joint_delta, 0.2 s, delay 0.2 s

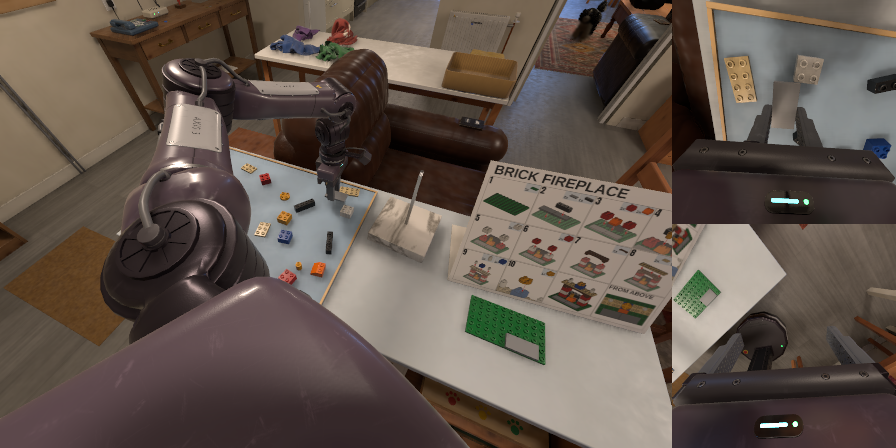R joints -22 141 32 101 -76 43 138, 472 -302 353, 3 -2 -100, -9 -100 1, 110. L joints 98 74 -119 74 -70 8 33, 445 550 55, 0 0 -100, -85 -53 0, 31. Torso joints 767. Base. Head 54 50. Camera 101 64 633, 37 51 -77, 81 -59 0

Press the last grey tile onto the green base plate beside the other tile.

R499501500499500500500500 L501513547685463433652469 B500500500 E500500
